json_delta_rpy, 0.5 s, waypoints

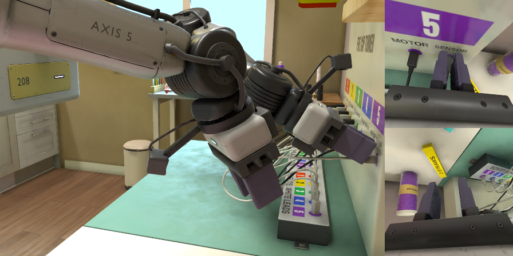R 601 -260 145, 38 24 -90, -54 84 0, 30. L 743 -120 171, 89 -3 -46, -4 -100 0, 10. Base. Camera 635 -706 323, -26 94 -22, 96 27 1

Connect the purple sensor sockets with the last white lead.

{"right": {"position": {"x": -1.3, "y": 0.0, "z": 0.9}}, "left": {"position": {"x": -0.7, "y": 0.6, "z": 3.4}, "rotation": {"roll": 0.0, "pitch": -0.5, "yaw": 0.1}, "grip": 0.27}}
